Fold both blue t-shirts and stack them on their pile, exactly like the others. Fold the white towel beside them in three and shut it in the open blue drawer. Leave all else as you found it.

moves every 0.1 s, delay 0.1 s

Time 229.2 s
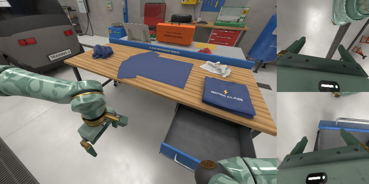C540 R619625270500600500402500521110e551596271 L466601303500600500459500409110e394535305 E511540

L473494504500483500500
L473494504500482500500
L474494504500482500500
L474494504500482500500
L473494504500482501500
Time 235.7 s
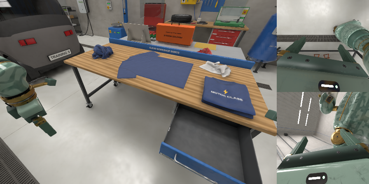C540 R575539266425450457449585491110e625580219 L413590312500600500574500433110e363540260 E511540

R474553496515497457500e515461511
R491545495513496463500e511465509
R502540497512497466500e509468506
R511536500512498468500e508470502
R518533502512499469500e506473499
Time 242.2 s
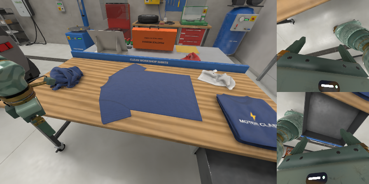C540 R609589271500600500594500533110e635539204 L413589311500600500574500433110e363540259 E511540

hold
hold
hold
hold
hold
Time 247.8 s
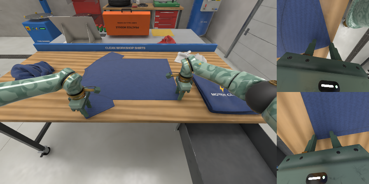C546 R560623367500600500499500600044e587555301 L432623334500600500501500400044e383550284 E500546

hold
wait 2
R500500500 L500500499
R500501500 L500501499
R500502499 L500502500
R500503499 L500503500
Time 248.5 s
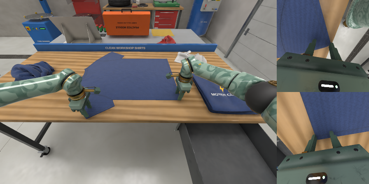C546 R560624367500600500499500600044e587556301 L432624334500600501501501400044e383550284 E500546

R500503499 L500503499
R500503499 L500502500
L500502500
L500503500
L500503500
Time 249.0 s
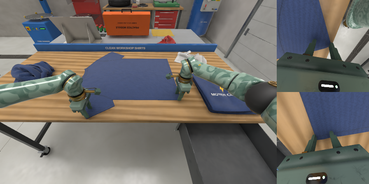C546 R560624367500600501499499600044e587556301 L432625334500600500501500400044e383551284 E500546

L500502500
L500501500
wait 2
L500500500
L500501500
L501502500
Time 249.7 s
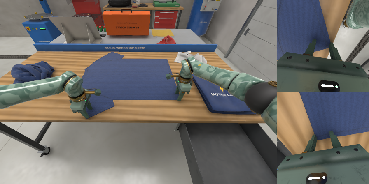C546 R560624367500600501499499600044e587556301 L432626334500600501501501400044e383552284 E500546

L501503500
R500503499 L500503500
L500503500
L500503500
hold
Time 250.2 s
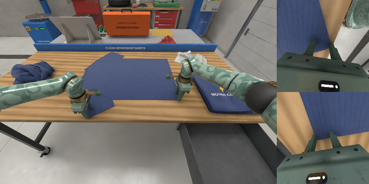C546 R560625367500600501499499600044e587556301 L432628335500600500501500400044e384553285 E500546

hold
hold
R500503499499500500490 L500503500500500500490
R500503499499500500490 L500503500500500500490
hold
hold
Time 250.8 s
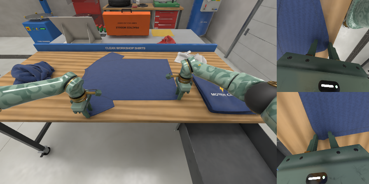C546 R560625367500600501499499600034e587556301 L433628335501600500501500400034e384553285 E500546

R500503499499500501493 L499502500500500500493
hold
hold
hold
R500503498499500500493 L500503500500500500492
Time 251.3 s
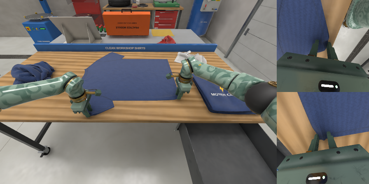C546 R560624367499600501499499600027e587556301 L432628335501600500500500400027e384553284 E500546

hold
hold
L500502499
R500503499499500500492 L500502499500500501493
hold
L500503500
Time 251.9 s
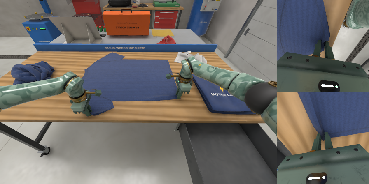C546 R560624367499600501499499600013e587556301 L432628335500600500500500400013e384553285 E500546

hold
R500504499500500500495 L500503499500500500494
hold
L500502499500500500503
R501503499
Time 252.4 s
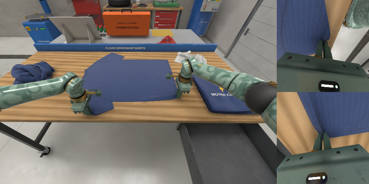C546 R560625367499600501499499600007e587556301 L432628335500600500500500400005e384553285 E500546

R501503499499500500495 L500503500500500500495
hold
R500503499
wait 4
R500504499
hold
hold
hold
R500500495 L499497496
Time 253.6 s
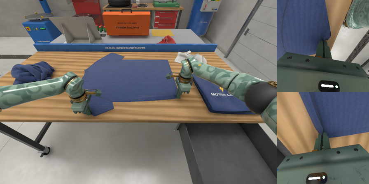C546 R560625367499600501499499600004e587556301 L433628335500600501501501400002e384553285 E500546

R500496492499500499500 L499491492
R501492490 L500487491
R501490489 L500486490
R500494489 L500491489
R500498487 L500496487
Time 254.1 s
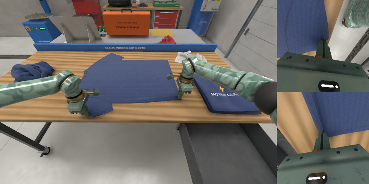C546 R560621363500600500499500600004e592554300 L432623331500600501501501400002e381550282 E500546

R500499485 L500498485499501500500
R501499482 L500497483
R500499480 L501497481
R500499478 L500497479
R500499476499500500500 L500497477
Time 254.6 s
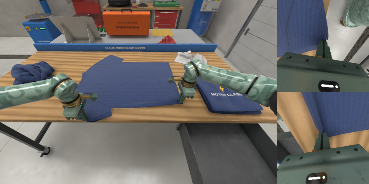C546 R560621354500600500499500600004e599554295 L432621322500600500500500400002e378549278 E500546

R501499475 L500497476
R501499474 L500497475
R500499473 L500497474
R500499473 L500496474
R500499474 L500496474
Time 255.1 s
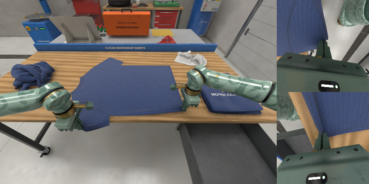C546 R560621340500600500499500600004e608554289 L432619309500600500500500400002e373548272 E500546

R500499474 L500497475
R500499475 L500497476
R501499476 L500496477
R501499477 L500497478
R500499480 L500498480
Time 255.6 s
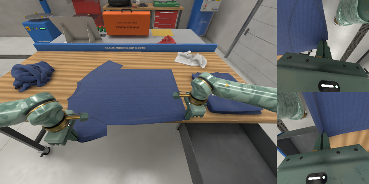C546 R561621327500600500499500600004e615553283 L432617296500600500500500400002e369548265 E500546

R500499482 L500498482
R500500484 L500497485
R500500487 L500498487
R500499492 L500499492
hold
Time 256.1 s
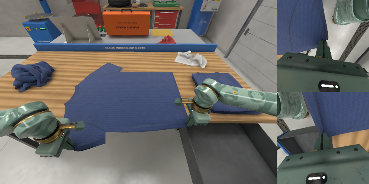C546 R561621319500600500499500600004e619553279 L432616288500600500500500400002e367547261 E500546

hold
hold
hold
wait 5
R500494500 L500487502
R500489499 L500475504500499501500
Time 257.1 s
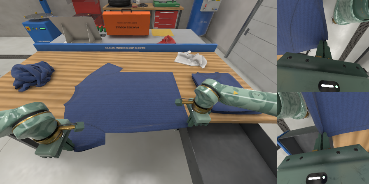C546 R561620318500600500499500600004e619553278 L433616287500600500500500400002e367547260 E500546

R500487499 L500470505
R500488500 L501470506
R500488504 L500471514
R500489507 L500471522500500500500
R500490509 L500471525
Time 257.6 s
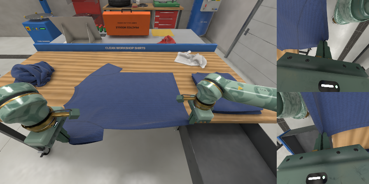C546 R561614319500600500499500600004e620551279 L433601292500600500501500400002e367542262 E500546

R500490510 L500472526
R500491511500501500500 L500476529
R500492513 L500479533
R500493514 L500481535e511488518
R500494513 L500482535e511488517
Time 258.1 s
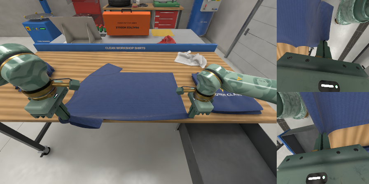C546 R561609325500600500500500600004e618548282 L433588308500600500501500400002e371537270 E500546

R500495513 L500486536e513490518
R500496514 L500491538
R500497514 L500493539
R500498514 L500494539
R500500514 L500499539
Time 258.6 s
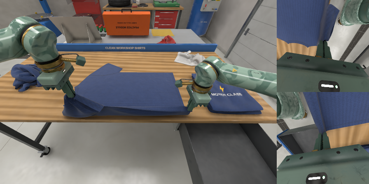C546 R561607332500600499500501600004e614547285 L433581328500600499501499400002e379531280 E500546

R500501514 L499504539
R499502514 L499506539
R500502513501500500500 L500507538
R500504512 L500512537
R500506512 L500517535
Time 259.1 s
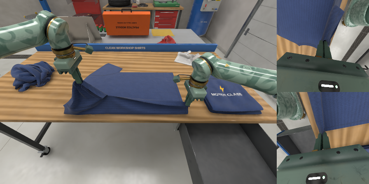C546 R560608340500600500500500600004e611547289 L432583349500600499501499400002e390531291 E500546

R500506512 L499519534
R500506511 L499518531
L500511519
R500500501 L500504506
hold
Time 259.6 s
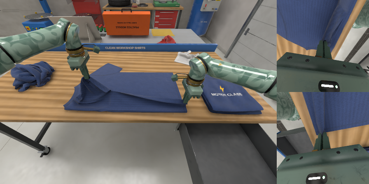C546 R560611346500600500500500600004e607548291 L432591365500600500501500400002e402534299 E500546

hold
R500500500
hold
hold
hold
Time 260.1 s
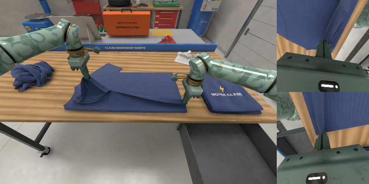C546 R560611346500600500500500600004e607548291 L432591366499600500501500400002e402534299 E500546

hold
R500499499
R500499498 L500500498 B501500500
R500499496 L500499497 B503500500
R500500496 L500499496 B504500500
R500500495 L500500495 B505500500
R500499493 L500500493 B506500500
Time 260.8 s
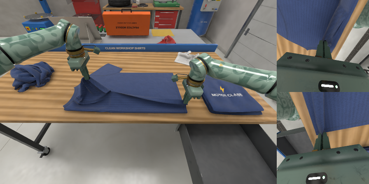C546 R560611345500600500500500600004e608548290 L432591364499600500501500400002e401534299 E500546

R501499492 L500499492 B507500501
R501500492 L500499492 B508500501
R500500491 L500499491 B509500500
R500499490 L500500490 B509500500
R501499489 L501500489 B510500501
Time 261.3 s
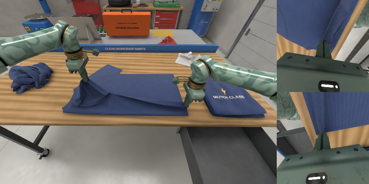C546 R561611340500600500500500600004e610548288 L432591360499600500501500400002e398535296 E500546

R500499487499500500500 L500499488 B512500501
R500500487 L500499488 B513500500
R501500487 L500500487 B513500500
R501499486 L501500485 B513500501
R500499484 L501499485 B514500501
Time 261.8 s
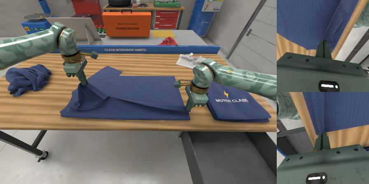C546 R561611334500600500500500600004e613548285 L433591354499600500501500400002e393535293 E500546

R500499484 L500499485 B515500501
R500500484 L500500485 B516500500
R501500484 L501500484 B516500500
R501499483 L501499483 B516501501
R500499482 L500499483 B517501501
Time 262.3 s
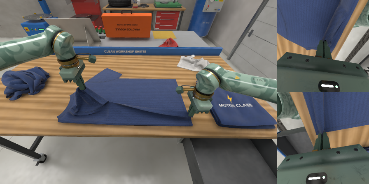C546 R561611325500600500500500600004e617548281 L433591345499600500501500400002e388535289 E500546

R500499482 L499499483 B517500501
R501500483 L500500484 B517500501
R501500483 L502500483 B517500501
R500499482 L501500482 B517500500
R500499482 L500500483 B517500500
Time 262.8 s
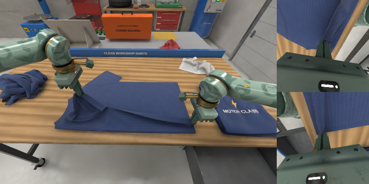C546 R561611316500600500500500600004e621548276 L433591337499600500501500400002e383535284 E500546

R501499482 L500499483 B517500501
R501499483500501500500 L500499483 B517500501
R500499483 L500500483 B517500501
R500500483 L500500483 B516500501
R500500484 L500500484 B516500501
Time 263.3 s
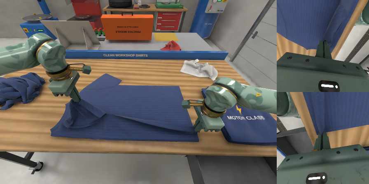C546 R561610307500600500501500600004e624548272 L433591327500600500501500400002e379536280 E500546

R501499484 L501499484500501500500 B516500500
R501499485 L501499485 B515500500
R500500485 L500500486 B514500501
R500499485 L500500486 B514500501
R500499486 L500499487 B513500500
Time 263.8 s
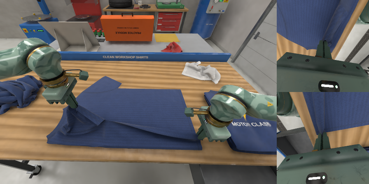C546 R562611299500600500501500600004e627548268 L434591319500600501500501400002e376536276 E500546

R500500488 L500499488 B512500500
R501500488 L500499488 B511500501
R500499489 L500500489 B511500501
R500499490 L500500490 B510500500
R500499491 L500500491 B509500500
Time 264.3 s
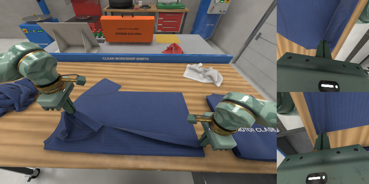C546 R562610293500600500501500600004e628548266 L434591313500600501500501400002e373536273 E500546

R500499491 L501499492 B508500500
R500500492 L500499493 B507500501
R500500494 L500500494 B506500501
R500500496 L500500495 B505500500
R501500497 L500500496 B503500500
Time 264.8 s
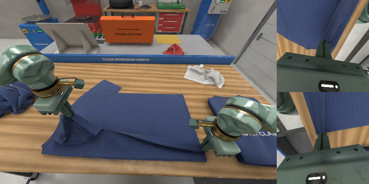C546 R562611289500600500501500600004e629548264 L434591310500600500500500400002e372536271 E500546

L500499497 B502500500
L500499497
hold
hold
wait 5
R500502501 L501507506
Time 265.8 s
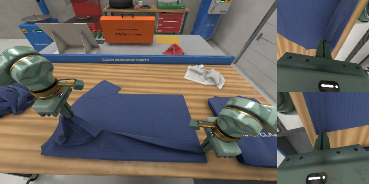C546 R562611288500600500501500600004e629548264 L434591309500600500500500400002e372537271 E500546

R501505502 L501515514
R501507503 L502519517500501500500
R501506504 L502519517
R501506503 L502518516
R501506502500501500500 L501518516
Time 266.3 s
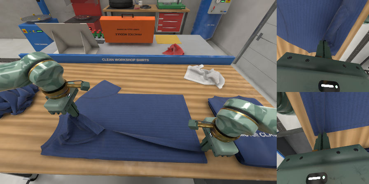C546 R562613290500600500501500600004e629549264 L435599315500600500499500400002e374540275 E500546

R500507503 L501521514
R500508503 L500524512
R500509503 L500524511
R501509503 L500524510
R500508502 L500524507
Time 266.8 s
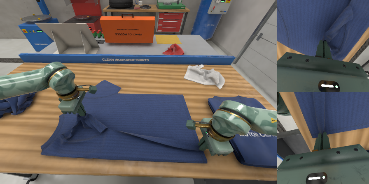C546 R562618291500600500501500600004e628551265 L435611323500600500499500400002e378545279 E500546

R500508501 L500524504
R500508500 L500523503
R500507500 L500521503
R500504500 L500513502
hold
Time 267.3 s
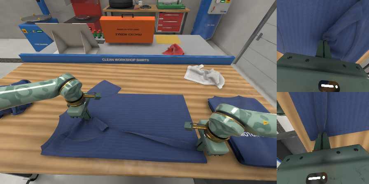C546 R563622292500600500501500600004e628553265 L435624326500600500499500400002e380551281 E500546

hold
hold
R500500500
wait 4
R500497498 L499490493
R500495496 L499480487
